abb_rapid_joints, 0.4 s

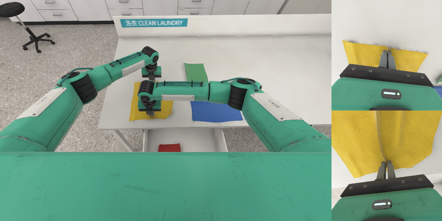R joints 61 7 -94 87 62 -82 82, 485 79 813, 0 0 -100, 0 -100 0, 6. L joints 64 11 -80 53 66 -78 43, 712 82 813, 0 0 -100, 1 -100 0, 2. Torso joints 720. Base. Head 0 60. Camera 122 0 1493, 50 0 -87, 0 -100 0
T_ROB_R: MoveAbsJ [61.2,7.2,-93.8,86.9,61.7,-81.8,82.5], vmax, fine, tool0;
T_ROB_R: g_MoveTo 6.3;
T_ROB_L: MoveAbsJ [63.9,11.2,-80.2,52.8,66.4,-78.1,42.6], vmax, fine, tool0;
T_ROB_L: g_MoveTo 2.5;
Set_torso [719.5];
Set_base [0.0,0.0,0.0];
Set_head [0.0,60.1];

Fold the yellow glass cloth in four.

T_ROB_R: MoveAbsJ [62.0,7.7,-93.4,88.7,61.8,-83.2,83.4], vmax, fine, tool0;
T_ROB_R: g_MoveTo 7.5;
T_ROB_L: MoveAbsJ [64.5,11.3,-79.7,54.1,66.5,-79.5,43.4], vmax, fine, tool0;
T_ROB_L: g_MoveTo 0.0;
Set_base [0.1,0.0,0.0];
Set_head [0.0,59.9];
